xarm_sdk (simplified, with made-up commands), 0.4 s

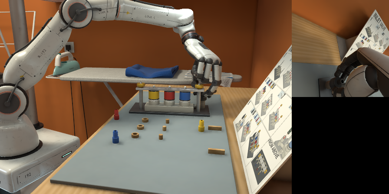R 563 445 80, -7 -18 -98, 94 -33 -1, 27, tips 21 41 177, 35 90 178, 9 89 178, -14 57 94, -30 56 84. Base. Camera 872 -499 320, -49 83 -26, 86 50 -1
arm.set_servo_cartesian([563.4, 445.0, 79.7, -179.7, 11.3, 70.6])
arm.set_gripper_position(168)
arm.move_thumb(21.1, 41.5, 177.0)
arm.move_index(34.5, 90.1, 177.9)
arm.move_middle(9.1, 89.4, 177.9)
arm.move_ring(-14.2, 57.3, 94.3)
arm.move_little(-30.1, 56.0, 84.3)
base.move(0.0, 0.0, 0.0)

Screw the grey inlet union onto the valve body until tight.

arm.set_servo_cartesian([563.8, 444.8, 95.2, -179.8, 11.7, 83.1])
arm.set_gripper_position(82)
arm.move_thumb(23.5, 50.5, 175.1)
arm.move_index(33.1, 84.8, 176.8)
arm.move_middle(9.0, 87.8, 177.3)
arm.move_ring(-14.2, 57.4, 93.5)
arm.move_little(-30.2, 56.0, 83.6)
base.move(0.0, 0.1, 0.0)
